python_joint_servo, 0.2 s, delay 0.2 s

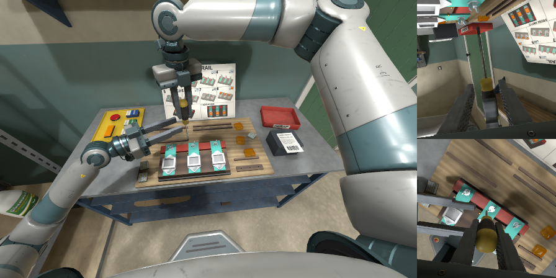R joints 109 13 -91 97 109 -89 59, 541 35 254, 0 2 -100, 43 -90 -2, 29. L joints 19 43 -24 133 -98 32 -23, 523 71 215, 42 -91 -1, 91 42 0, 45. Torso joints 630. Base. Camera 133 -7 572, 65 -7 -76, -11 -99 0
right.servo_j([1.899, 0.224, -1.594, 1.699, 1.894, -1.560, 1.033])
right.gripper.move(0.029)
left.servo_j([0.324, 0.754, -0.419, 2.316, -1.712, 0.562, -0.393])
left.gripper.move(0.045)
torso.move(0.630)
base.move(0.000, 0.000, 0.000)

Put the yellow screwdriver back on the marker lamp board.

right.gripper.move(0.020)
left.servo_j([0.363, 0.695, -0.451, 2.299, -1.791, 0.591, -0.341])
